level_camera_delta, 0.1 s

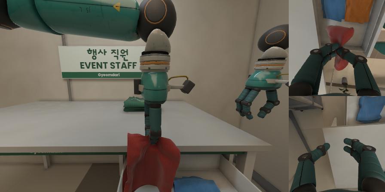R 386 111 326, 0 99 10, -100 0 1, 35, tips 0 -27 146, 12 25 147, -12 25 147. L 21 127 212, 0 100 8, -1 8 -100, 0, tips 0 8 145, 12 -1 146, -12 -4 146. Base. Head 0 9. Camera 1019, 0 15 99, 100 0 0

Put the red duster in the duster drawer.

R500500500500500500501t500501500i500500500m500500500 L502516509503500500500t500474484i500518490m500520489 E499500
